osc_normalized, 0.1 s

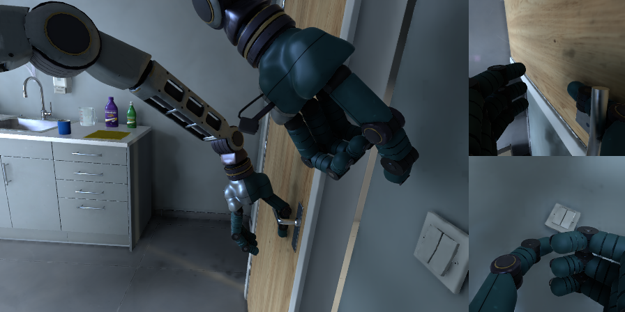R 176 -684 1316, -31 -72 -62, 89 1 -45, 0, tips 0 0 232, 37 18 173, 0 18 173, -37 18 173. L 593 -619 924, 1 -44 -90, 0 -90 44, 73, tips 0 53 232, 37 -49 235, 0 -49 235, -37 -49 235. Camera -165 -450 1415, 96 -5 -29, -3 -100 9

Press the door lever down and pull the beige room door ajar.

[0.000, 0.000, 0.000, 0.000, 0.000, 0.000, 1.00, 0.000, 0.000, 0.000, 0.000, 0.000, 0.000, 0.000, 0.000, 0.000, 0.000, 0.000, 0.000, 0.000, 0.002, -0.088, 0.000, 0.000, 0.000, 0.28, 0.000, 0.000, 0.000, 0.000, 0.000, 0.000, 0.000, 0.000, 0.000, 0.000, 0.000, 0.000]
